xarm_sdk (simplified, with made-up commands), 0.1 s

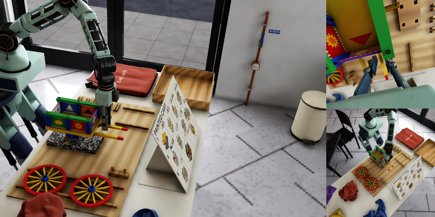R 547 -209 110, -1 0 -100, 1 100 0, 26. Base. Camera 955 -1403 1070, -12 81 -57, 98 19 7
arm.set_servo_cartesian([547.3, -208.9, 110.1, -179.9, -0.4, 179.6])
arm.set_gripper_position(158)
base.move(0.0, 0.0, 0.0)

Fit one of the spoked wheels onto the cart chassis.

arm.set_servo_cartesian([548.6, -210.7, 123.4, -179.8, 0.1, 179.3])
base.move(0.1, -0.1, 0.0)
